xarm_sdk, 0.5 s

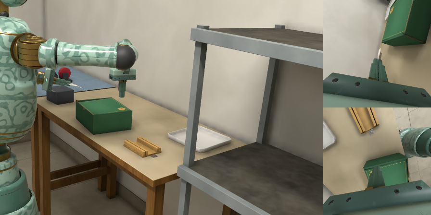R 496 -218 989, 0 0 -100, -96 27 0, 0. L 454 159 960, 82 -54 -18, -20 2 -98, 0. Base. Camera -592 -1501 1472, 69 65 -30, 70 -71 8
right.set_servo_cartesian([496.2, -218.1, 989.0, 179.8, 0.1, -106.0])
right.set_gripper_position(0)
left.set_servo_cartesian([454.1, 159.5, 960.1, -100.5, -5.4, -122.5])
left.set_gripper_position(2)
base.move(0.0, 0.0, 0.0)

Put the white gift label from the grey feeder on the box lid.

right.set_servo_cartesian([496.3, -218.0, 988.7, 179.8, 0.1, -106.0])
left.set_servo_cartesian([455.3, 59.5, 959.9, -100.6, -5.5, -125.6])
left.set_gripper_position(0)
base.move(0.1, 0.0, 0.0)
